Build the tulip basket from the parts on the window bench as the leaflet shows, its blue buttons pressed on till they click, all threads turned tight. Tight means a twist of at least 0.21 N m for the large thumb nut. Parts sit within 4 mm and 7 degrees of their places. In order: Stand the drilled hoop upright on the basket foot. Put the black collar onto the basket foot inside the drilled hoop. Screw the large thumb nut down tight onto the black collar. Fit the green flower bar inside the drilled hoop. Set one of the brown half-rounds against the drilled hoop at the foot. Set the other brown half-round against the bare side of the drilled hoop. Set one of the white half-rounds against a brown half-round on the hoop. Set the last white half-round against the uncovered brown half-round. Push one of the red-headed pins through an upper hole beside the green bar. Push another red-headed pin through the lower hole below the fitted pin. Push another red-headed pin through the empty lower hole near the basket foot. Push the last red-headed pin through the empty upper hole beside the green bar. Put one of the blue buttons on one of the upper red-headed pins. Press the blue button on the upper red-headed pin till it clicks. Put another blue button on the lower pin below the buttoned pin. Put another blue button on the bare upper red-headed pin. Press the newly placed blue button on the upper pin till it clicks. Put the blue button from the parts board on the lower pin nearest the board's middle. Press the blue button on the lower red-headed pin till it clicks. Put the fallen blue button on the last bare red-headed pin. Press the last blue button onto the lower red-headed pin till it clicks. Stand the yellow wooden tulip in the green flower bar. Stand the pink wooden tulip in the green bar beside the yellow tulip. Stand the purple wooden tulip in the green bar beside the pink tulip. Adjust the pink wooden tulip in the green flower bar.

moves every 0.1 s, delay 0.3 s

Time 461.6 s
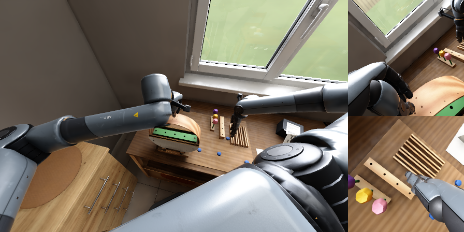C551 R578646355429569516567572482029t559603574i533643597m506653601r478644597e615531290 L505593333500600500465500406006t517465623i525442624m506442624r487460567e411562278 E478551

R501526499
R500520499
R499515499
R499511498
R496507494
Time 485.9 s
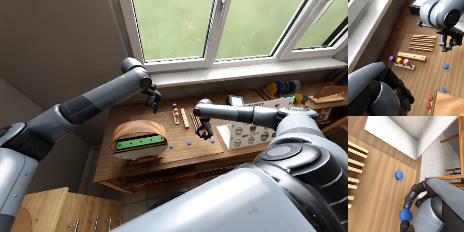C551 R545664338447582477578536448009t517528608i525562609m506544565r487542558e603573303 L476607346489591460450460423000t524456581i524452624m506456575r487460567e411562278 E478551

R476503470497524517500 L478518498495504499500e495502496
R473502471498524516500 L478518498495504499500
R470502471499524515500 L477519497495504499500
R466502472500524515500e509494487 L478518497496503499500
R466501475501521513500e500482510 L481516498497503499500
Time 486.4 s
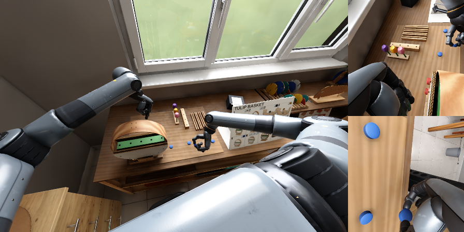C551 R532664323419559502535550421009t517528608i525562609m506544565r487542558e613570291 L464616345487587452443454432000t524456581i524452624m506456575r487460567e409565276 E478551

R469501478501519510500e493477525 L484514499497503499500
R471501481501518509500e487482530 L485514499497502499500
R471501482501517508500e482491531 L486513499497502499500
R471500483502516507500 L486511499497502499500
R468498482502517507500e475507528 L486511499497502500500
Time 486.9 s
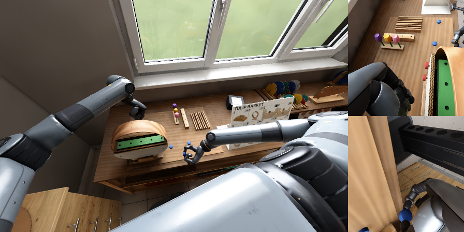C551 R515664311415540536490554416009t517528608i525562609m506544565r487542558e612563296 L454625344486584447439451438000t524456581i524452624m506456575r487460567e408568274 E478551

R458497480503520508500e471525522 L483514498497503500500
R447497478504524508500e469545512 L480518498496504499500
R441495477505525506500 L478519498496503498500
R438492480506524505500 L478518498496503499500
R437490483506523504500 L478519498496503499500
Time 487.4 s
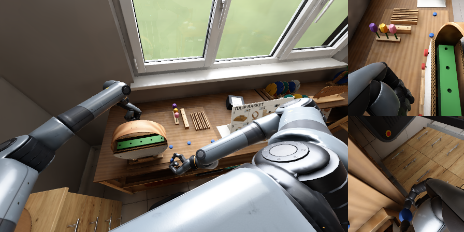C551 R493663302430525567453554430009t517528608i525562609m506544565r487542558e598573308 L445633343484580442435448445000t524456581i524452624m506456575r487460567e410570275 E478551

R436488487506522503500e441558479 L479518498497503499500
R436487492506520501500e434548477 L481517497497503499500
R436486495506518499500e432537474 L482515497497503499500
R438484500505515497500e432525474 L485513497497503500500
R443483505505512495500e437513478 L488511495498502500500
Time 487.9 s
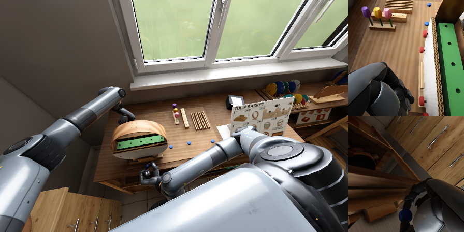C551 R461657295462512592427557462009t517528608i525562609m506544565r487542558e568604301 L433643342483576437430446453000t524456581i524452624m506456575r487460567e415572277 E478551

R456486511504508495500e452503487 L492508494499501500500
R471490514502504496500e469498495 L495506494499501500500
R486495510e486498500
R497499504500500500500
R501499501 L501499500
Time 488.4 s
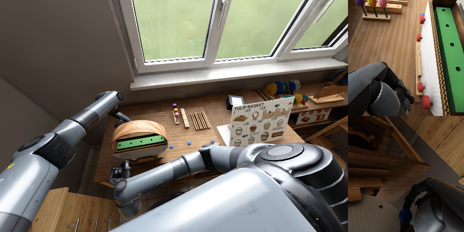C551 R435650299482506598426565482009t517528608i525562609m506544565r487542558e539611291 L427648340482574435428445457000t524456581i524452624m506456575r487460567e419573278 E478551

hold
hold
hold
hold
R500500501
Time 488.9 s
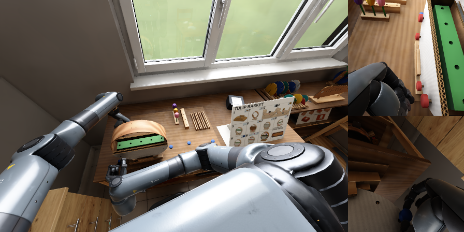C551 R434649300482506598426565482009t517528608i525562609m506544565r487542558e538611291 L427648339482574435428445457000t524456581i524452624m506456575r487460567e418573278 E478551

R499500503 L502497495
R498499506501501500500 L503495490
R498499507 L502497489
R497499506 L501499490
hold
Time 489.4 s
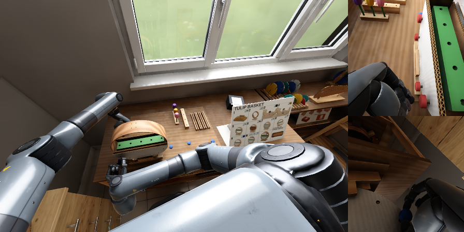C551 R434649301483506598426565483009t517528608i525562609m506544565r487542558e537611291 L428647337481574435428445457000t524456581i524452624m506456575r487460567e414574275 E478551

R500499501 L501500499
hold
R501500500
hold
hold
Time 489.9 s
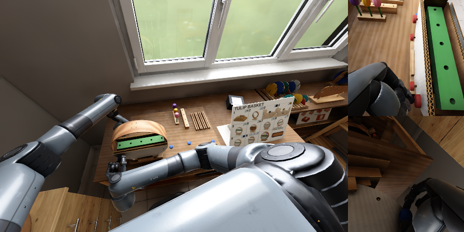C551 R433649303483505598426565484009t517528608i525562609m506544565r487542558e537610292 L428647335482574435428445457000t524456581i524452624m506456575r487460567e410575273 E478551

R500500500
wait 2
R500499502
R500499503
R500499503
R500499502
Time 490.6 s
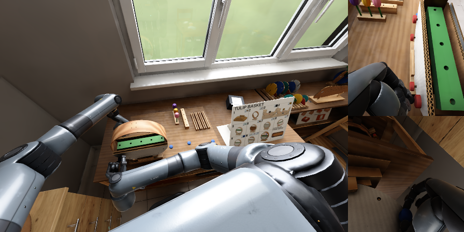C551 R433649303483505598426565484009t517528608i525562609m506544565r487542558e537610292 L428647335482574435428445457000t524456581i524452624m506456575r487460567e411575273 E478551

R499499501
hold
R499501500
R499502500
R500501501
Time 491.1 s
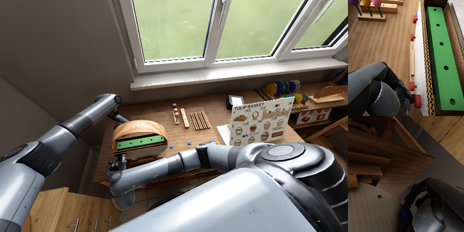C551 R433648304483505598426565484009t517528608i525562609m506544565r487542558e537610292 L428647335482574435428445457000t524456581i524452624m506456575r487460567e411575273 E478551

R501501501
R502500501e500498504
R502499501
R500498502
R498499502
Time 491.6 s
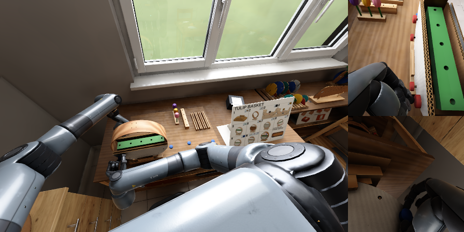C551 R433649305483505598426565484009t517528608i525562609m506544565r487542558e537610293 L428647335482574435428445457000t524456581i524452624m506456575r487460567e411575273 E478551

R498500502
hold
hold
hold
hold
